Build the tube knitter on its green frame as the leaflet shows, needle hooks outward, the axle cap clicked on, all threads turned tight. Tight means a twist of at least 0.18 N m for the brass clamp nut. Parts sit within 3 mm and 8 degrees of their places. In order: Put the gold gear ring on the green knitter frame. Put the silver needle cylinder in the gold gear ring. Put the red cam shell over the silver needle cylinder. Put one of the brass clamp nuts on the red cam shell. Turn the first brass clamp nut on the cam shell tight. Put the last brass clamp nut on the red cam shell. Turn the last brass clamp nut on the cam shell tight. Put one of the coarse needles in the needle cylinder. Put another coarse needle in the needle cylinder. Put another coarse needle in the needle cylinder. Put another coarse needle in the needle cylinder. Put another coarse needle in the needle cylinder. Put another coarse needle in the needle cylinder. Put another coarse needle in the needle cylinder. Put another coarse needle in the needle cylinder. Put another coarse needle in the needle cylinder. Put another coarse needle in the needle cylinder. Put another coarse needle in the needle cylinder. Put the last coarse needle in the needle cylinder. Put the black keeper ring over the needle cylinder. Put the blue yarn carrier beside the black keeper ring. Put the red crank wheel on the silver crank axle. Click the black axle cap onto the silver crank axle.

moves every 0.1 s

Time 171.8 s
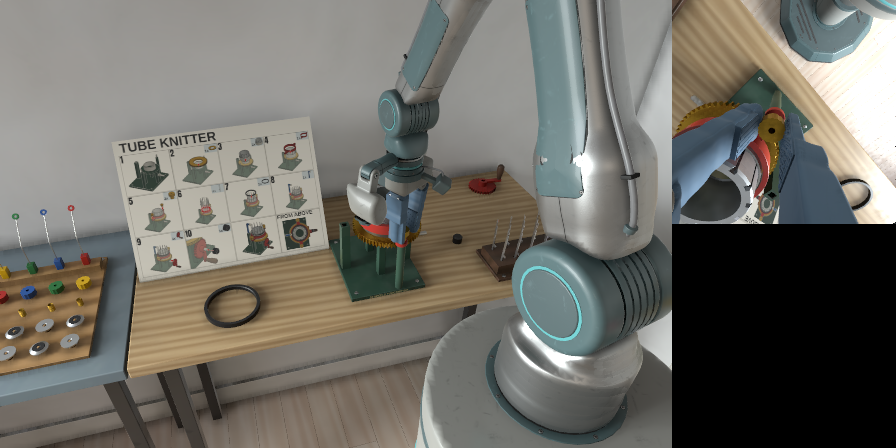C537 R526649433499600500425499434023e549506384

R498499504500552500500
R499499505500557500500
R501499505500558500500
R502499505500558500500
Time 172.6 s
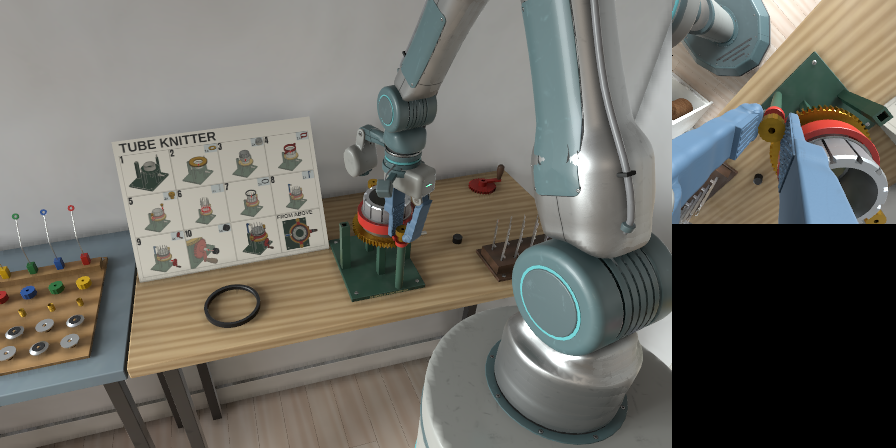C537 R526649437499600500441499581023e549507387

R507499502500558499500
R507498500500558499500
R507498499500558499500
R507498498500558499500
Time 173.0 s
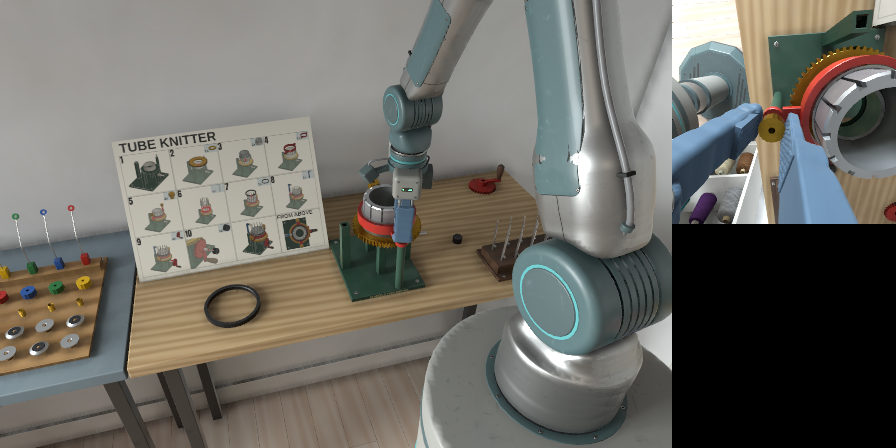C537 R528649438499600501521500598023e550506387

R507498497499556499500
R506498496499547499500
R504498497499535499510
R504498498499520499500
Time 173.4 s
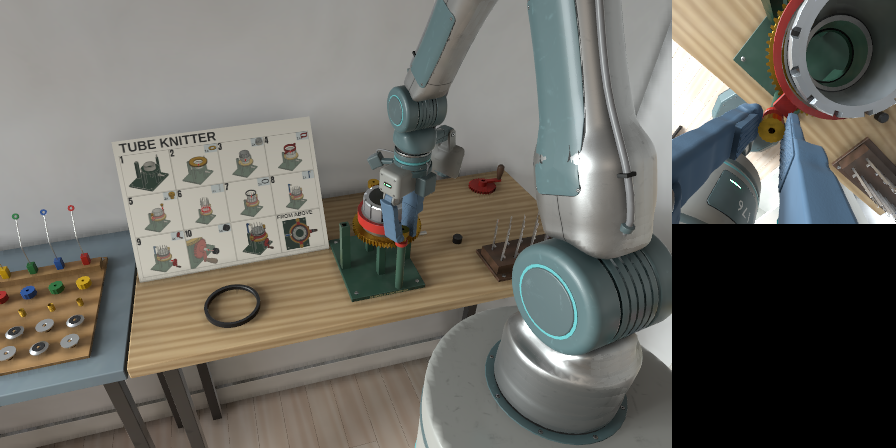C537 R530649437499600500579500562025e551506386

R504498499
R503499499
hold
hold
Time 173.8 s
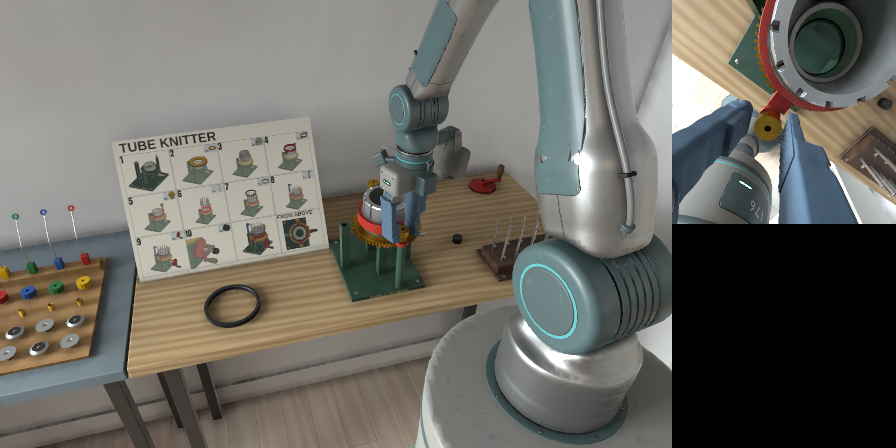C537 R531649437500600500582500557033e551506386

R500499499
hold
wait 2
R500499501501487500500
R498499502501472501500
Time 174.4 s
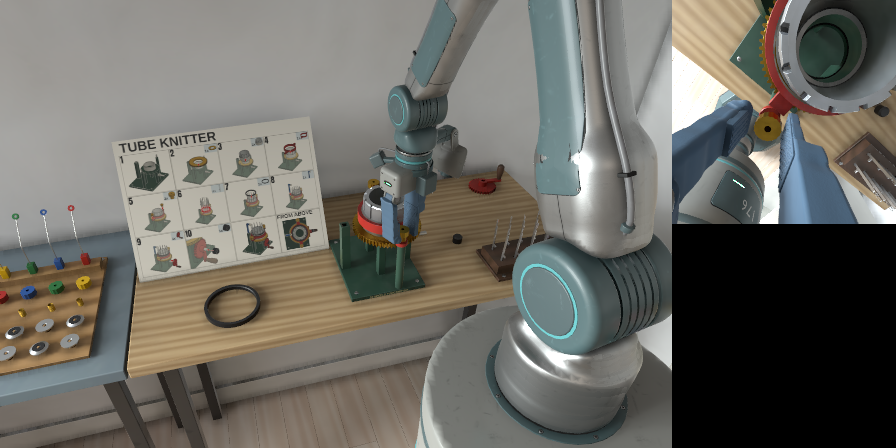C537 R531649437500600500575500567033e551506387

R496499503500458501500
R495499503500448500500
R494499502501443500500
R493499500501442501500
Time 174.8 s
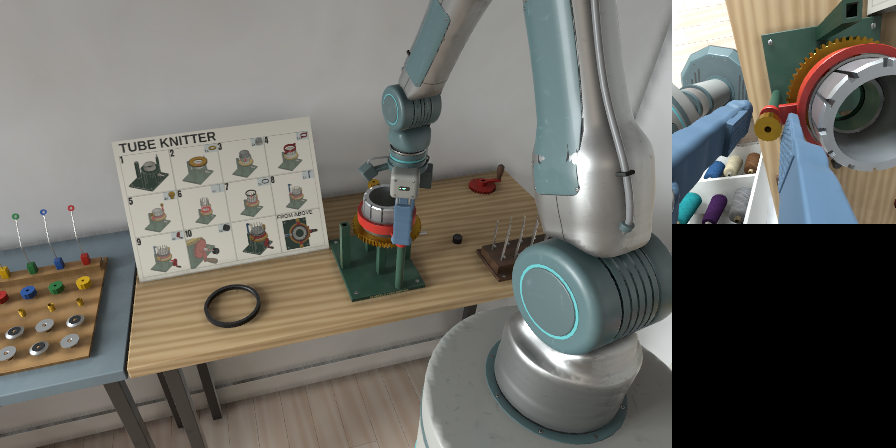C537 R528649438500600501508499600033e550507387

R493499498500442501500
R493499497500442501500
R493499496500442501500
R495499495500442501500
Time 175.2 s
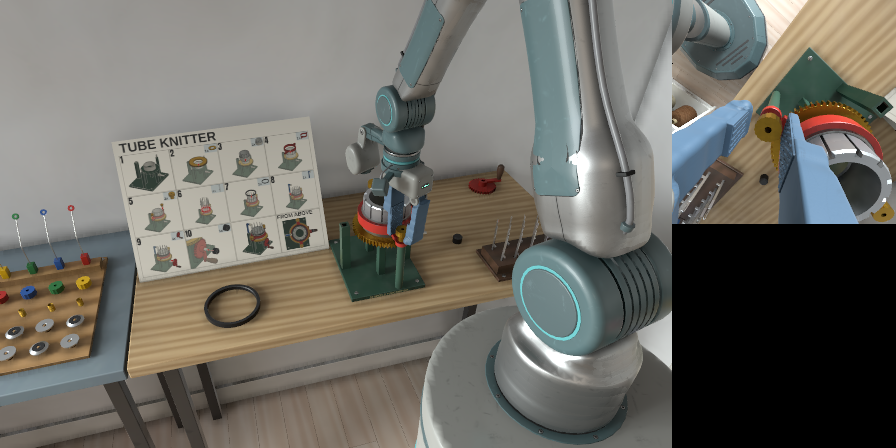C537 R525649437499600500431499572033e548507387

R497498493500442501500
R498498492500442501500
R499499492500442500500
R500499492500442500500
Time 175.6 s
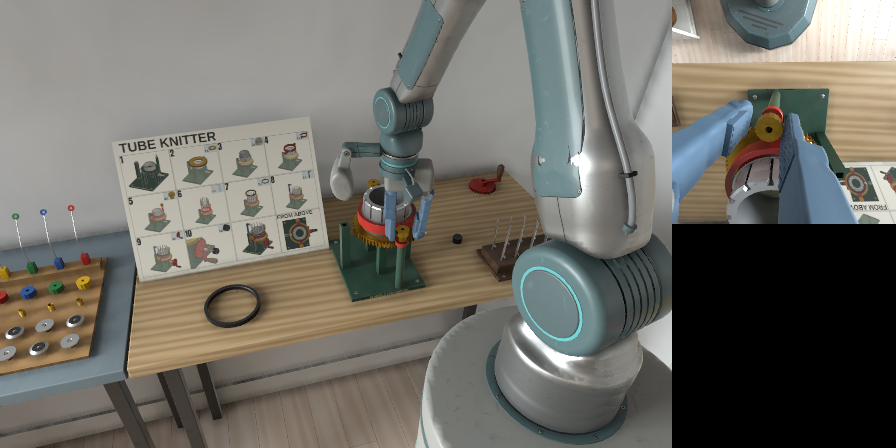C537 R524649435499600500400499495033e548506386

R502499492500441501500
R504499492500443501500
R504499493500453501500
R504498495500465500467
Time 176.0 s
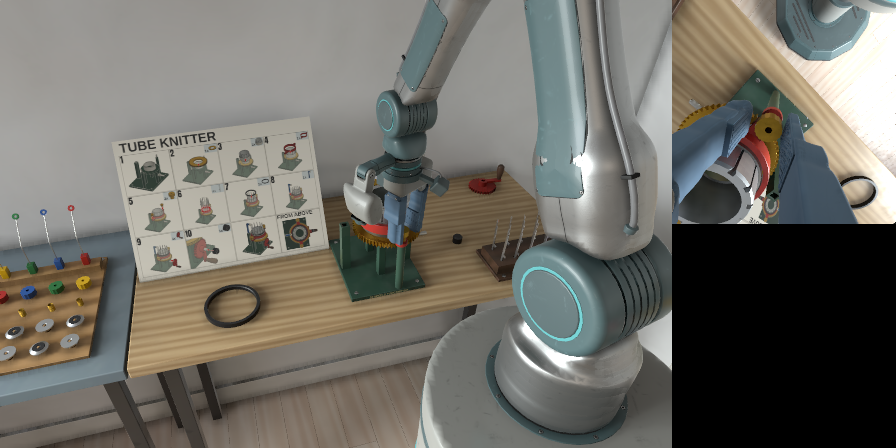C537 R525649432499600500430499428033e549506384

R503499498500480500500
R503499500500495500500
R501499502500512500500
R499499502500527500500
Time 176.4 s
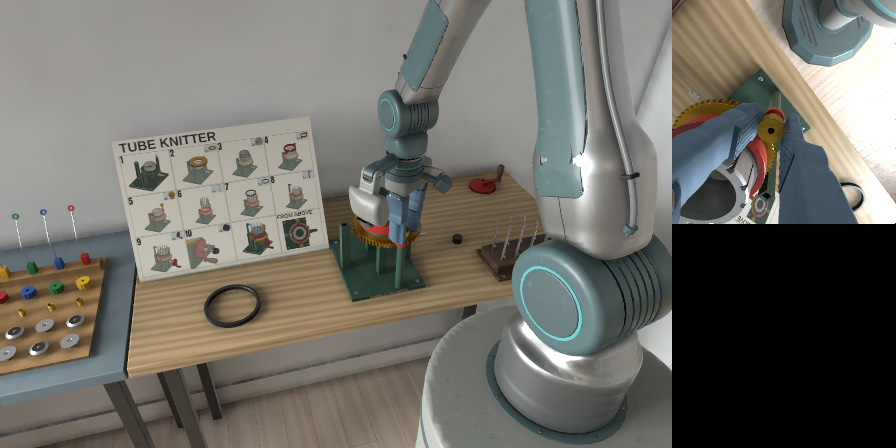C537 R526649432499600499430499429025e549506384

R499499503500542500500
R499499504500553499500
R500499505500557499500
R501499506500558500500
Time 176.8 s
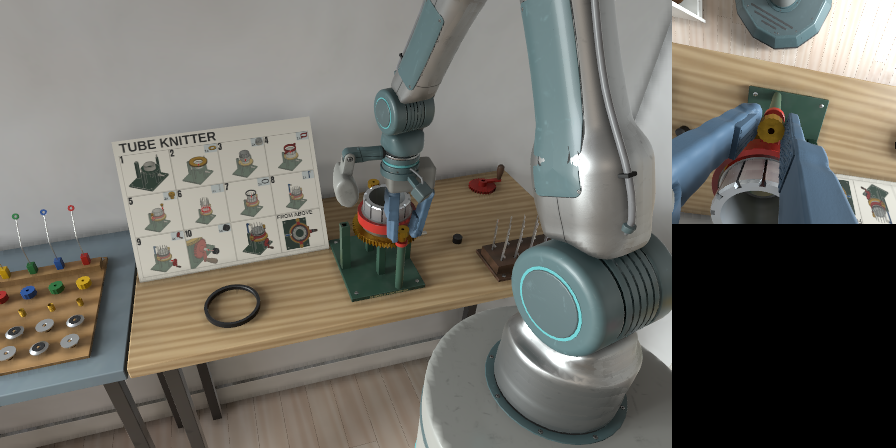C537 R525649434499600499400499497024e548506386

R502498506501558500500
R503498505501558499500
R504498504501558499500
R505498504500558499500
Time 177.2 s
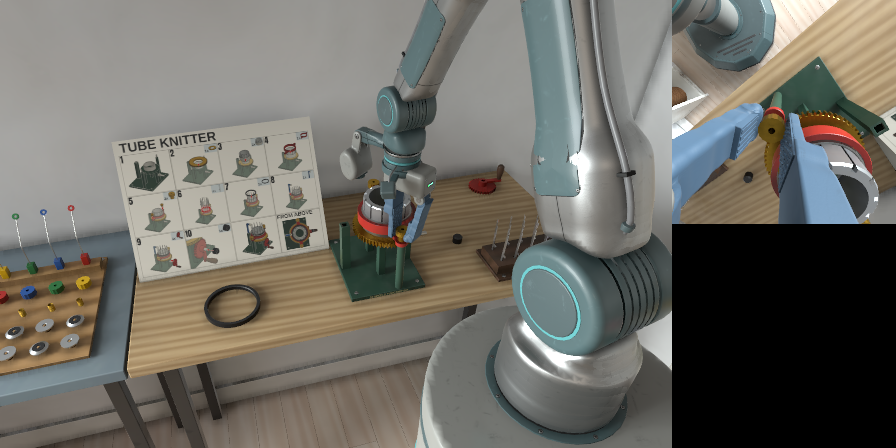C537 R526649437499600500432499573023e549507386

R506498503500558499500
R507498502500558499500
R507498500500558499500
R508498499500558499500
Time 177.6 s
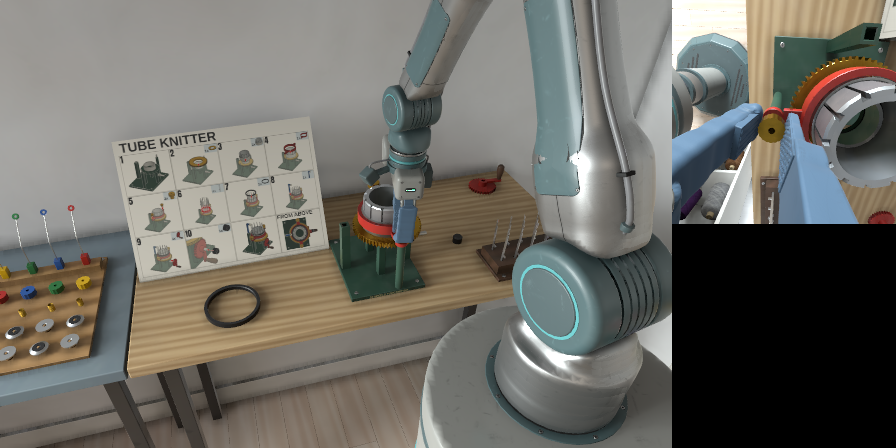C537 R528649438499600500500500600023e550507387

R507498498500558499500
R507498496499557499500
R506498496499548499500
R504498497499535499510
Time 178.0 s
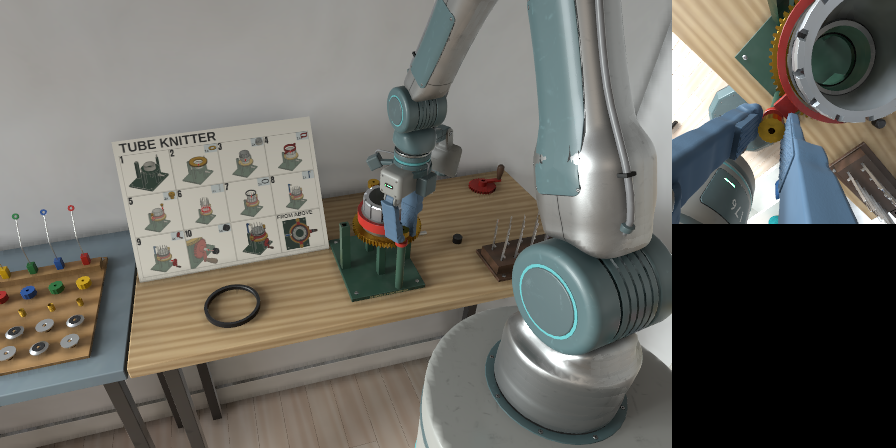C537 R530649437499600501576500565023e551506386

R504498498499519499500
R504498500500507499500
hold
hold
hold
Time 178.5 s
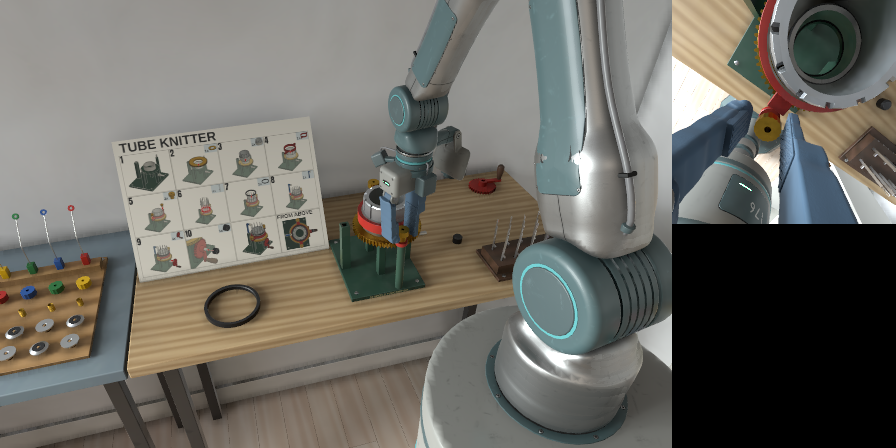C537 R531649437500600501583500556033e551506386

hold
hold
R500499500499487500500
R499499501499472501500
R496499503500458501500
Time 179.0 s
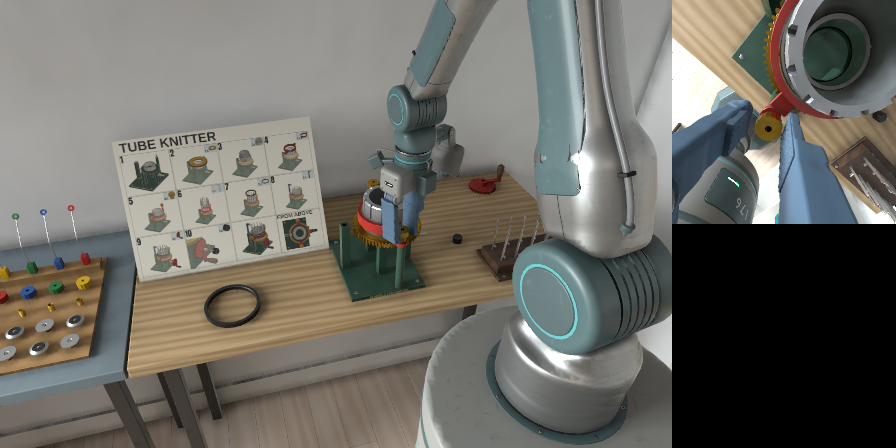C537 R531649437500600500570500571033e551506387

R495499503501448501500
R494499502501443500500
R493499500500442500500
R493499498500441501500
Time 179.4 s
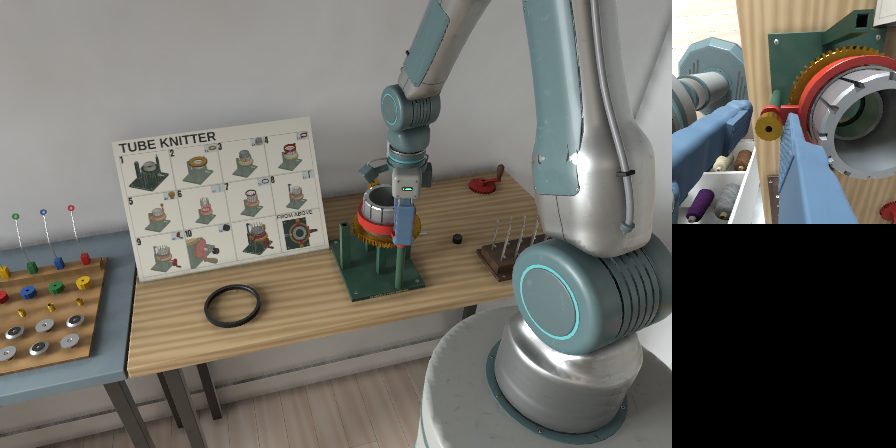C537 R528649438500600500498500600033e549507387

R494499497500441501500
R494499496500442501500
R494499495500442501500
R496499493500442501500
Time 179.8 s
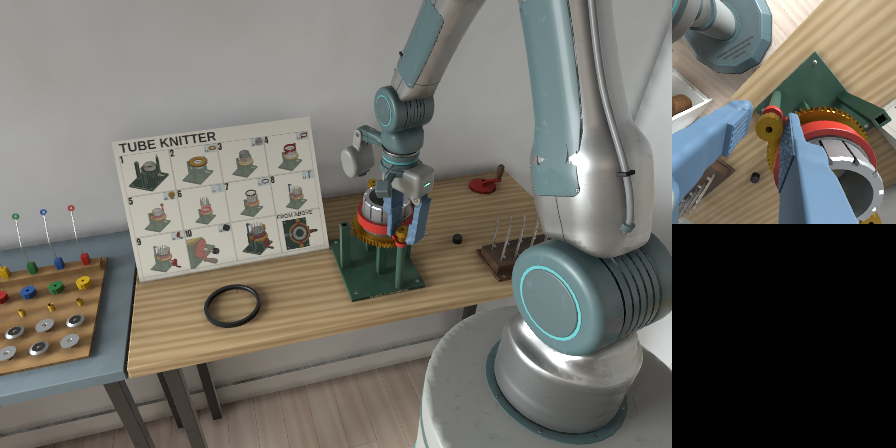C537 R525649437500600500423500564033e548507387

R498499492500442501500
R499499492500442501500
R500498492500442501500
R502498492500442501500
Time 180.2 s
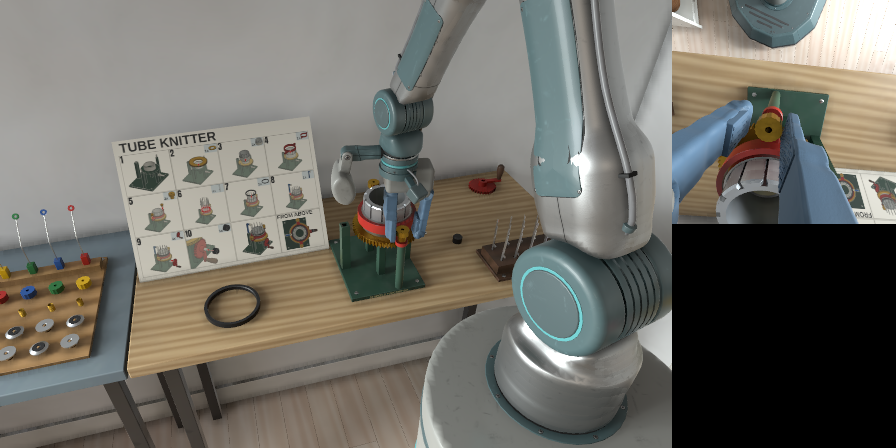C537 R524649434499600500401499484033e548506385

R504499492500444500500
R504499494500452500500
R504499496500464500467
R504499498500480500500
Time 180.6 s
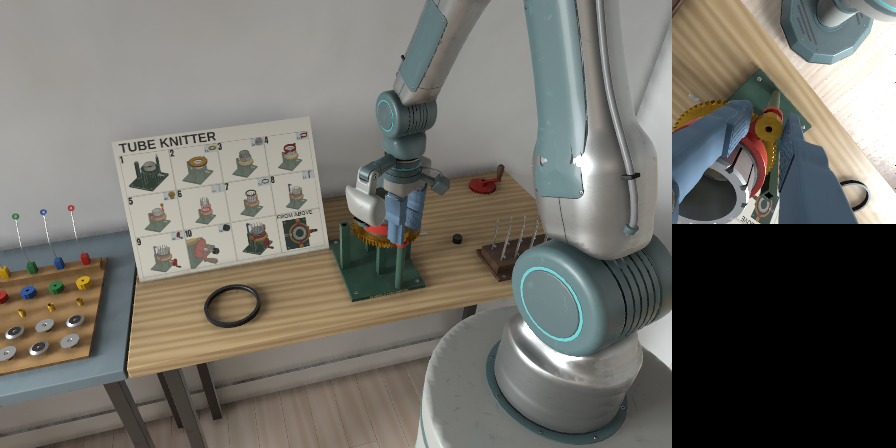C537 R525649432499600500434499424032e549506384

R503499500500495500500
R500499500500512500500
R499499501500528500500
R499499503500542500500
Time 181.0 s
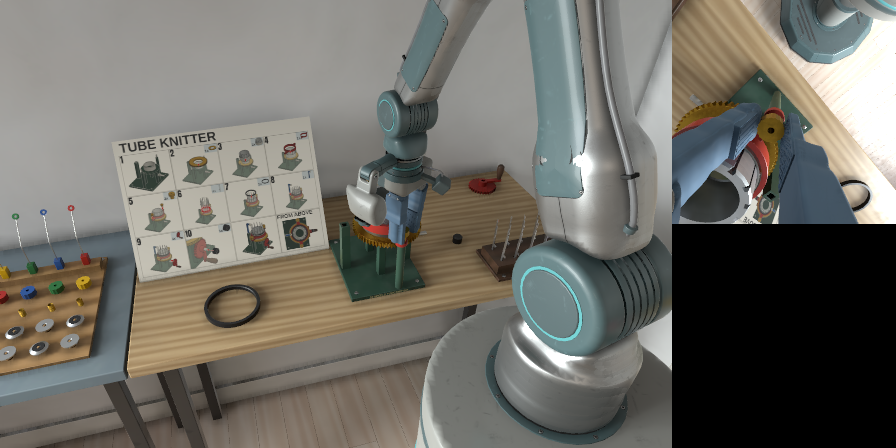C537 R525649433499600500425499434025e549506384

R499499504500553500500
R500499505500557500500
R501499505500558499500
R502499505500558499500
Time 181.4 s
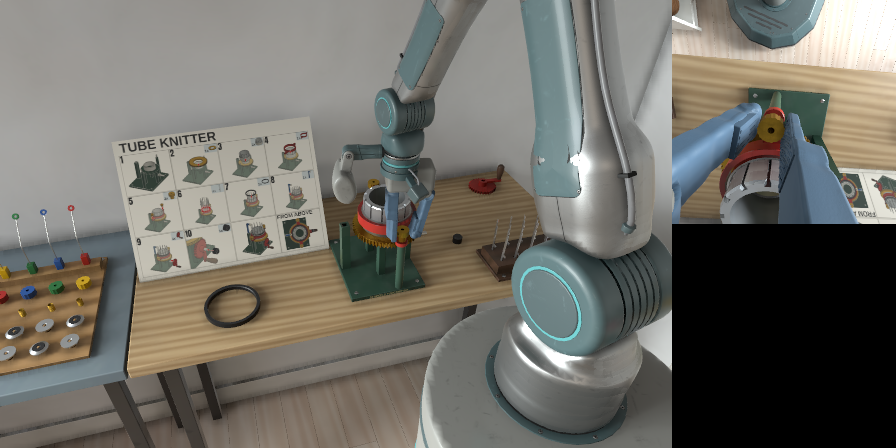C537 R525649435499600500400499507025e548506386

R504499505501558499500
R505499504501558499500
R506498503500558499500
R507498502500558499500
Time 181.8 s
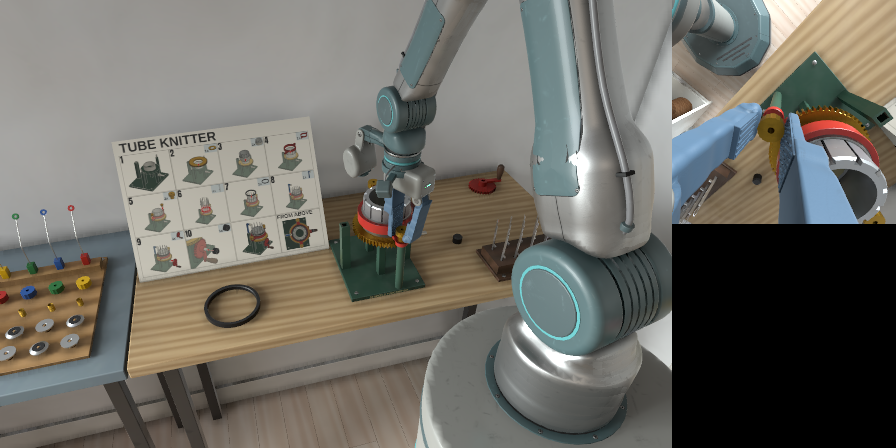C537 R526649437499600500440499580025e549507387

R507498501500558499500
R508498499500558499500
R508498498500558499500
R507498496499558499500
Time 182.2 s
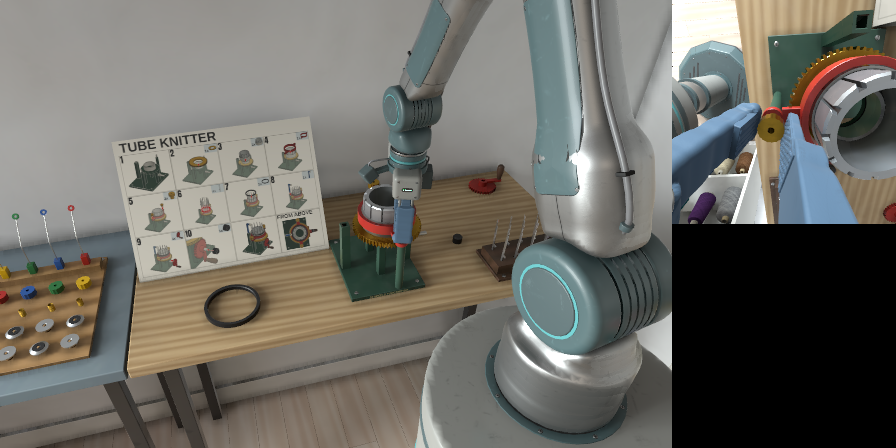C537 R528649438499600501521500598025e550507387

R507498495499556499500
R505498495499548499500
R504498496499536499510
R504498497499520500508
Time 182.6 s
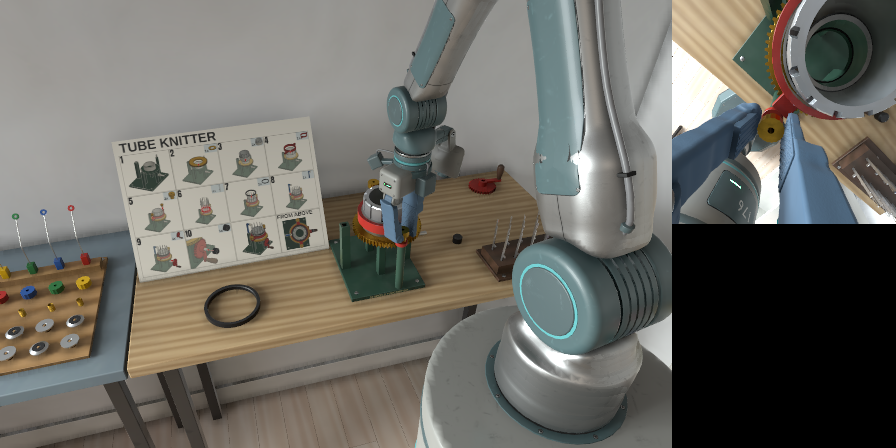C537 R530649437500600500579500561025e550506386

R504498499
hold
hold
hold
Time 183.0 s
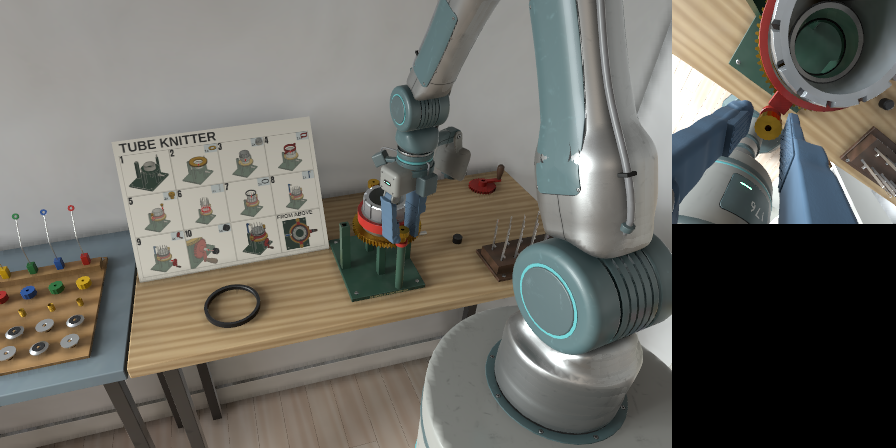C537 R531649437499600500582501557033e551506387

hold
hold
R499499501501487500500
R498499502501472500500
R496499503501458500500
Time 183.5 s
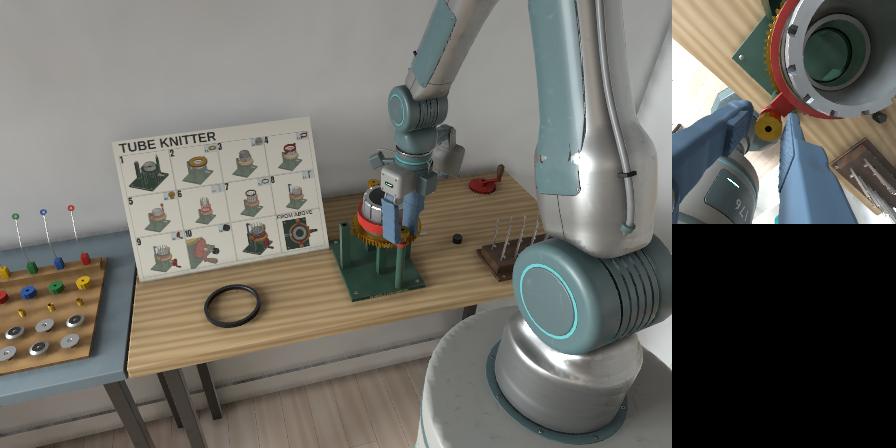C537 R531649437500600500570500571033e551506387

R495499503500448500500
R493499502500443500500
R493499500500442501500
R493499498500442501500
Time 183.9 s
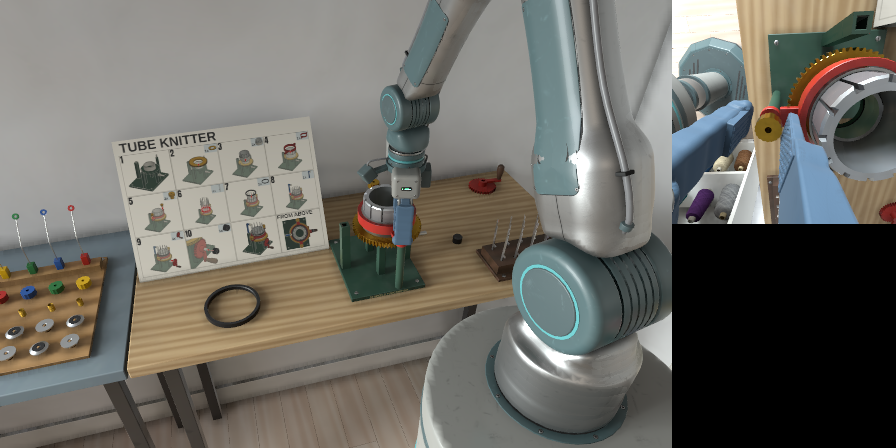C537 R528649438500600500498500600033e549507387

R494498497501442501500
R494499497501441501500
R495499495500441501500
R496499493500442501500
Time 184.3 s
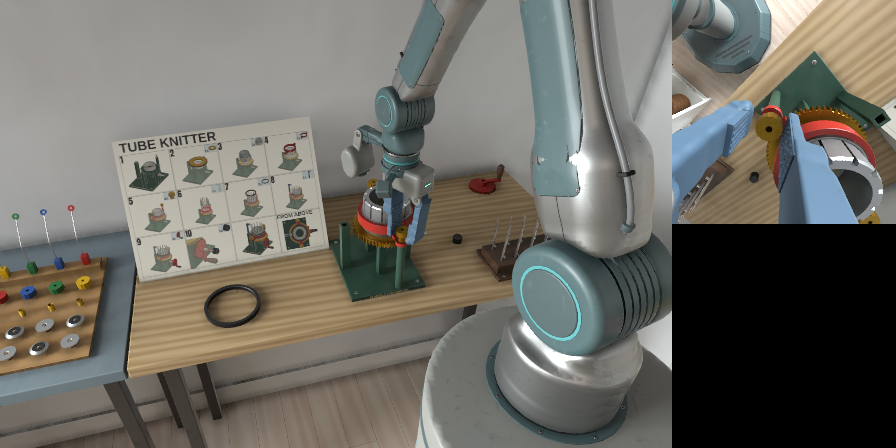C537 R525649437499600501423499564033e548507387

R497499492500442501500
R499499492500442500500
R501498492500442500500
R502498491500442501500
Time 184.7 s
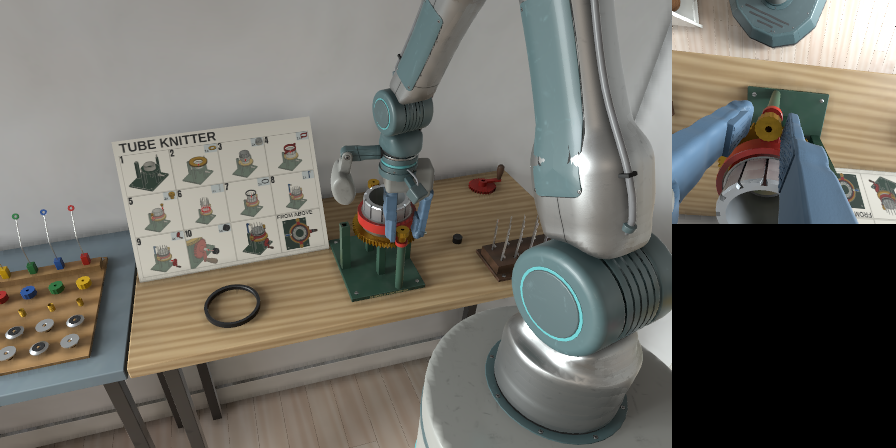C537 R524649434499600500401499484033e548506385

R503499492500444501500
R504499494500453500500
R504499496500464500467
R503499498500480500500
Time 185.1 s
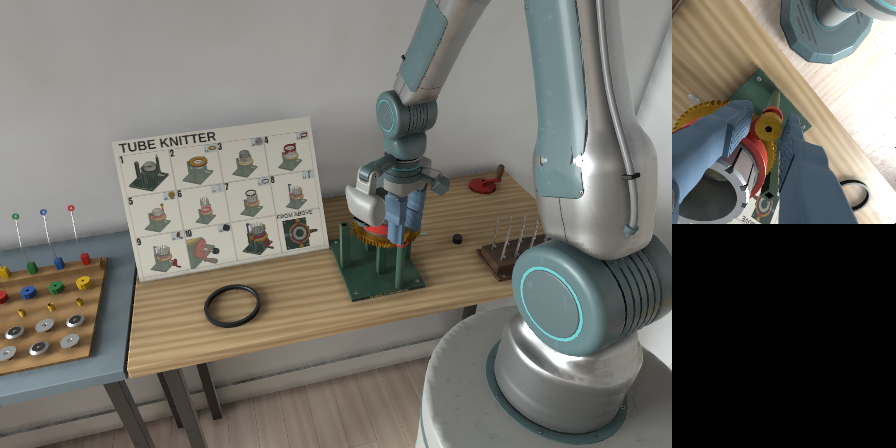C537 R525649432499600500430499428033e549505384

R503499500500495500500
R501499501500512500500
R499499501500527500500
R499499503500542500500
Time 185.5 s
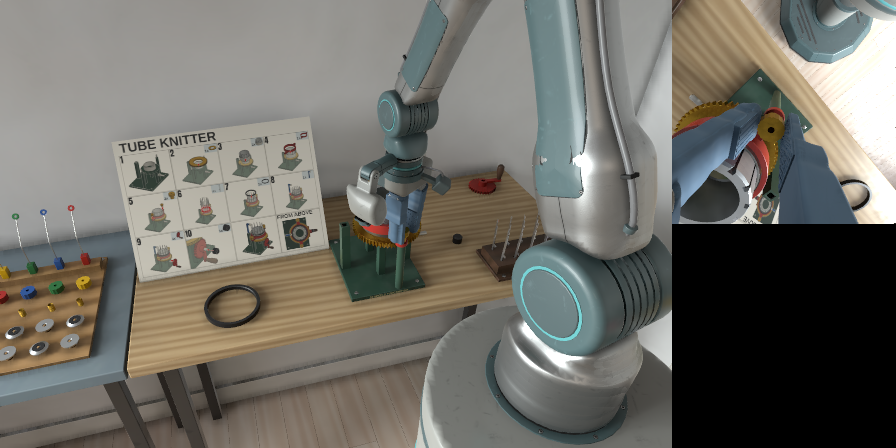C537 R525649433499600500426499433025e549506384

R499499504500553500500
R500499505500558499500
R501499505500558499500
R502499505500558499500
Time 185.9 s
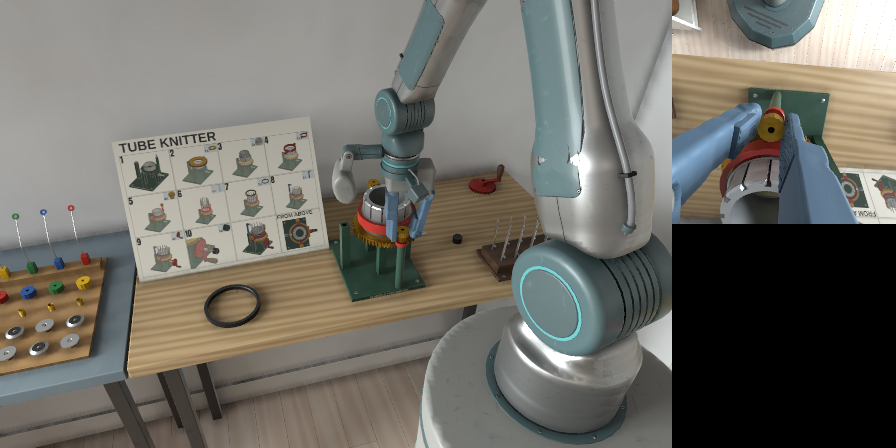C537 R525649435499600500400499507025e548506386

R503498504500558500500
R504498504500558499500
R505498503500558499500
R506498502500559499500
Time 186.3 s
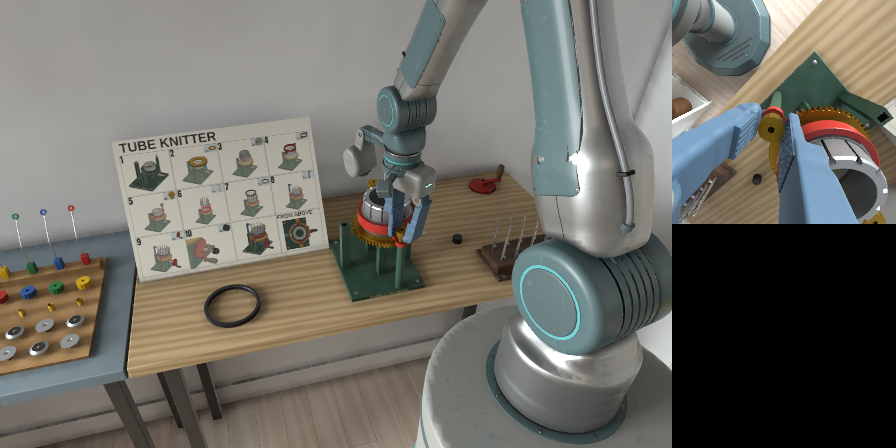C537 R526649437499600500440499580025e549507387

R507498501500559499500
R507498499500558499500
R507498498500558499500
R507498497499558499500
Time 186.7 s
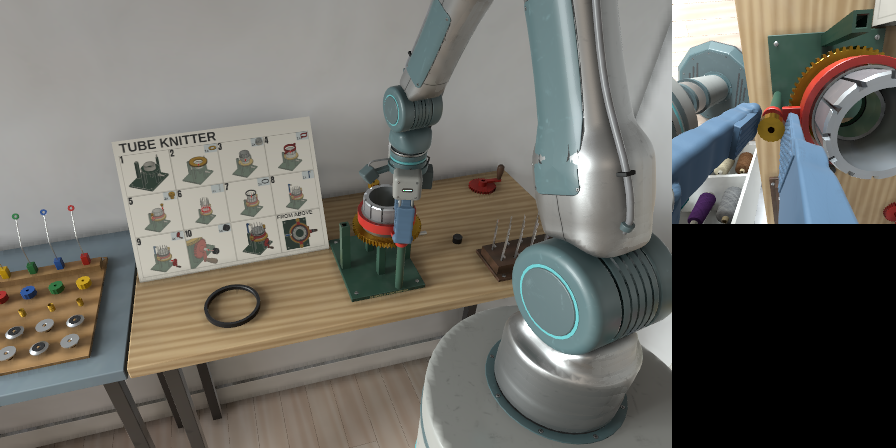C537 R528649438499600501511499599025e550506387

R506498496499556499500
R505498495499547499500
R503498496499536499510
R503498498499520499508
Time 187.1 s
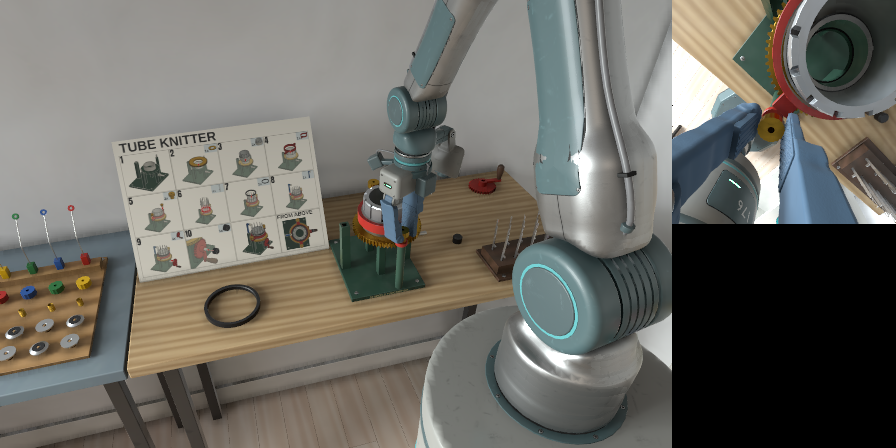C537 R530649437500600500575500566025e550506386

R503498499500507500500
R503498500
hold
hold
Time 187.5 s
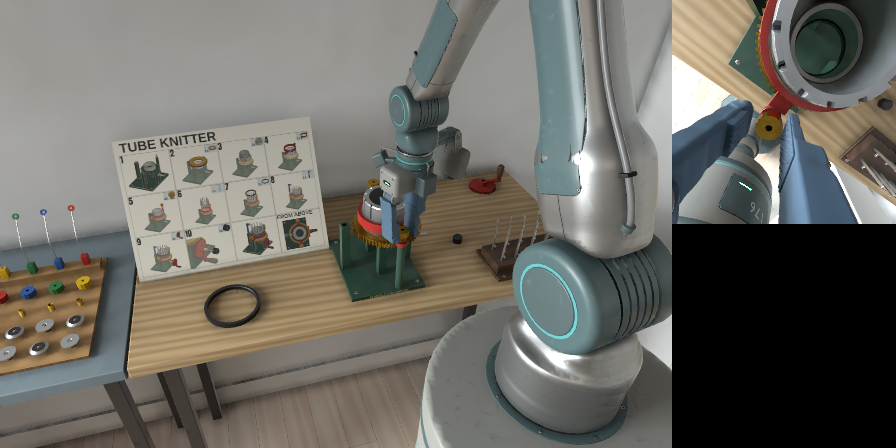C537 R531649437500600500582500557033e551506386

hold
hold
hold
R499499501500487500500
R498499502500472500500
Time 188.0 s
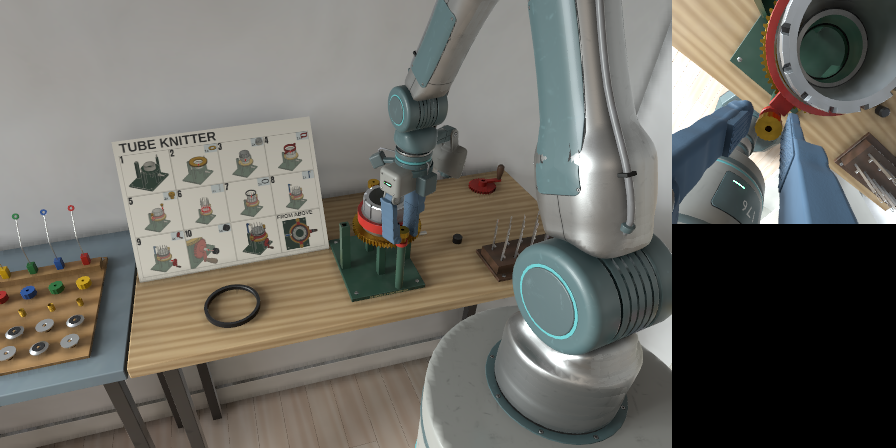C537 R531649437500600500575500567033e551506387

R496499503500458500500
R495499503500448500500
R494499502501443501500
R493499500501442501500
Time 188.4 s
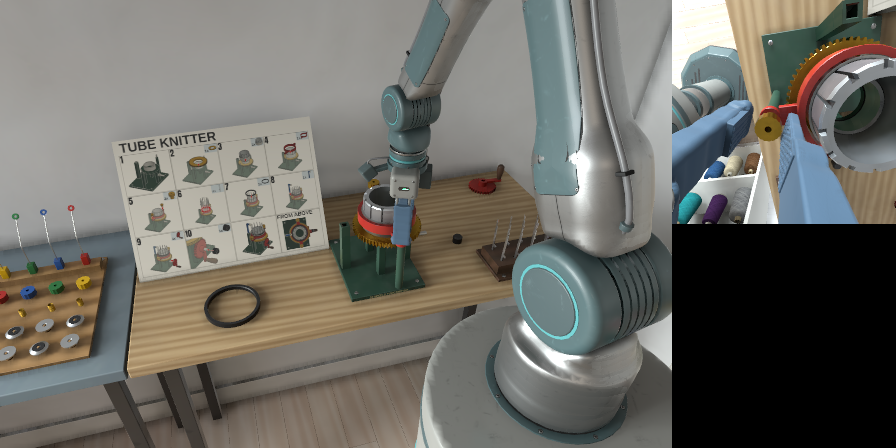C537 R528649438500600501508499600033e549507387

R493498498500442501500
R494498497500442501500
R494499497500442501500
R495500494500441501500
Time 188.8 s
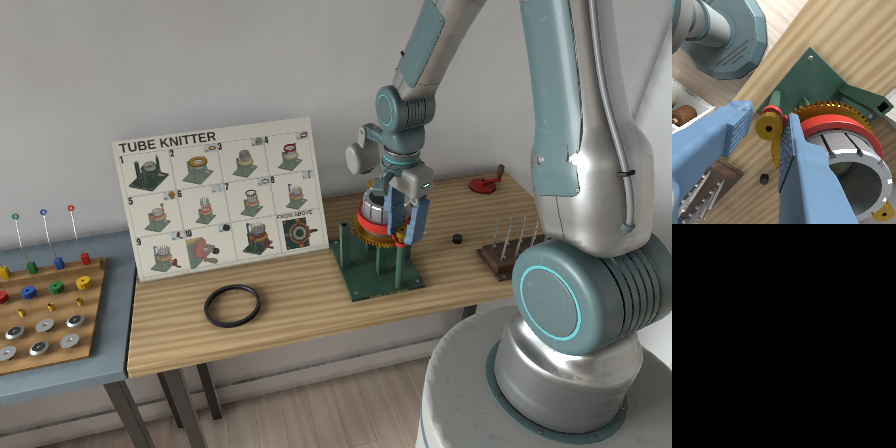C537 R525649437499600500431499572033e548507387

R496499493500441501500
R497499492500442501500
R499498492500442501500
R501499492500442500500
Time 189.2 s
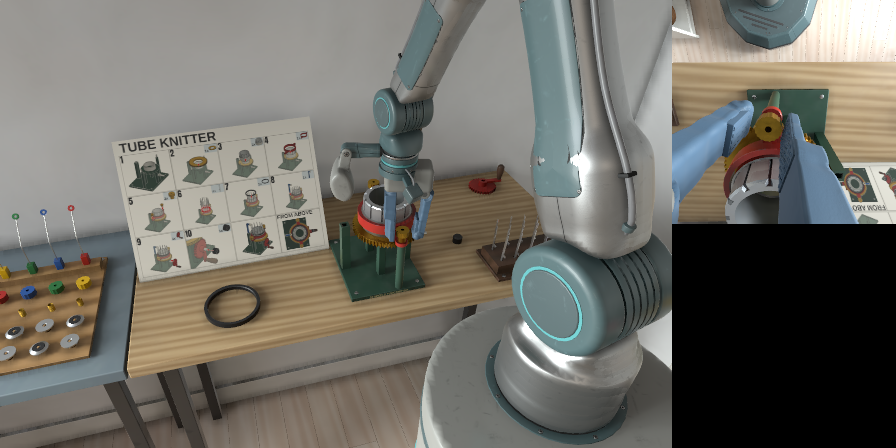C537 R524649434499600500400499494033e548506386

R503499492501442500500
R503499492500444501500
R504498493500453501500
R504499496500464500467
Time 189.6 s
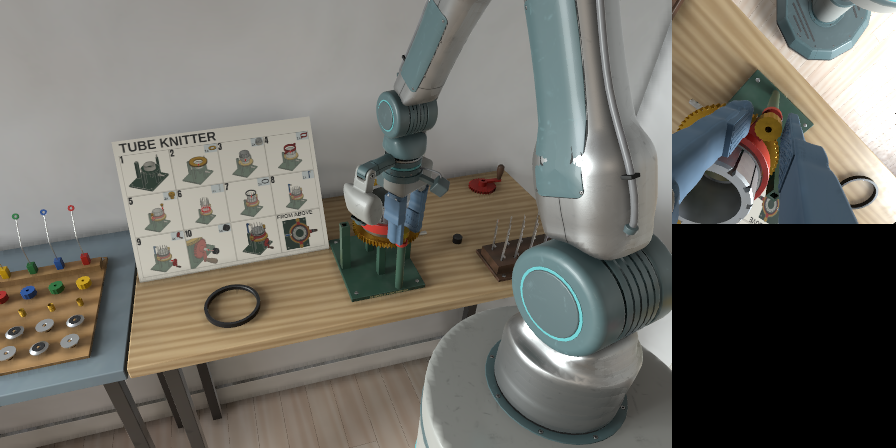C537 R525649432499600500430499428033e549506384

R503499498500480500500
R502499500500495500500
R501499501500511500500
R499498500500524500500
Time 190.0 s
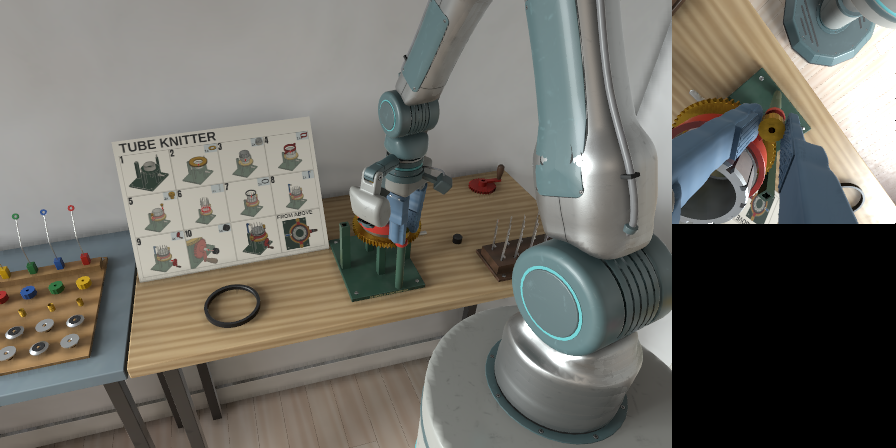C537 R526649433499600500431499428023e549506384

R498498502500538500500
R498498503500548500500
R499498504500552500500
R500498504500553500500
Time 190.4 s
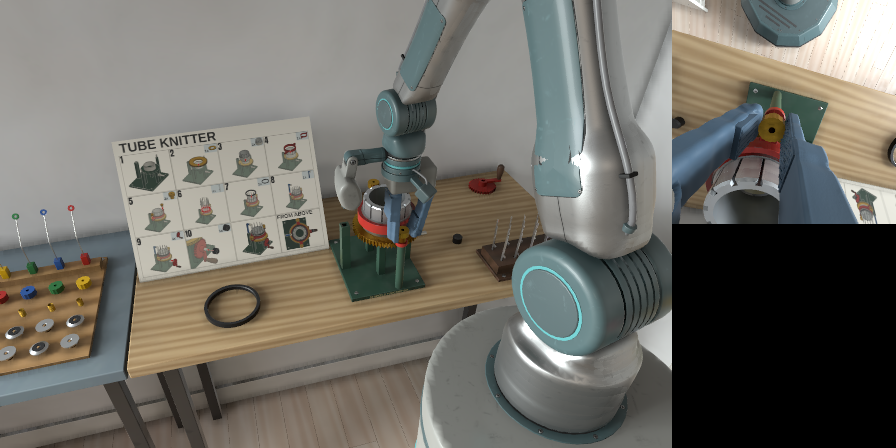C537 R525649434499600500401499487023e548506385

R501498504500553499500
R502498504500552499500
R503498504500552500500
R504498504500553500500
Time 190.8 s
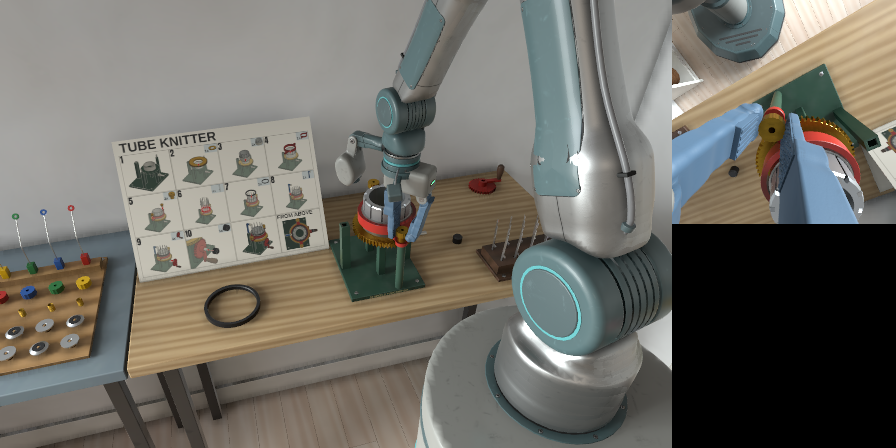C537 R525649436499600501420499560023e548507386

R505498503500553500500
R505498502500551499500
R505498501500543499500
R505499500500533500500
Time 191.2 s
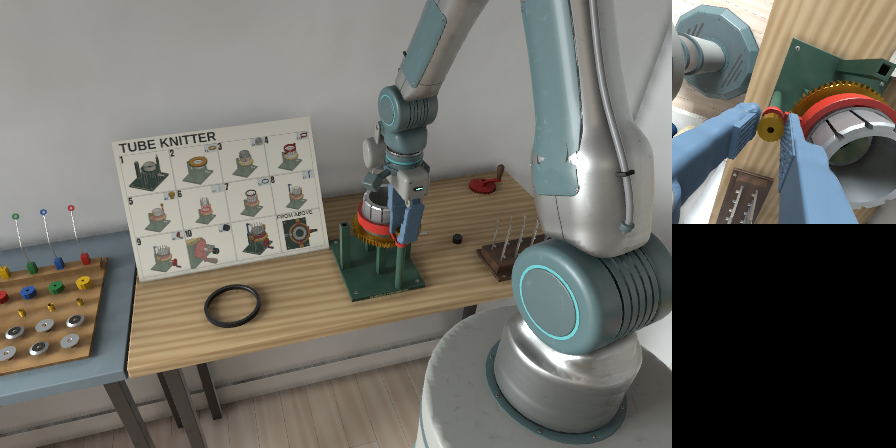C537 R527649438499600501474499597026e549507387

R503499499500519500500
hold
hold
hold
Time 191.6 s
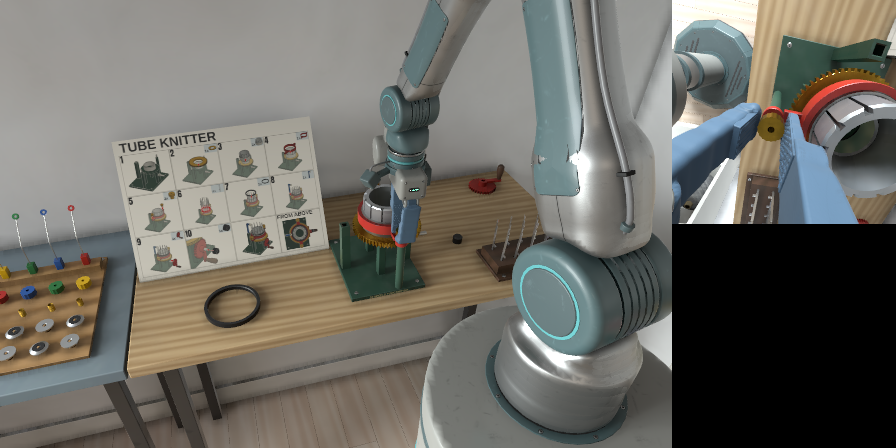C537 R527649438500600501485499599025e549507387

R502499499500508500500
R503499499500517500500
R504499498500525500500
R504499498500529500500
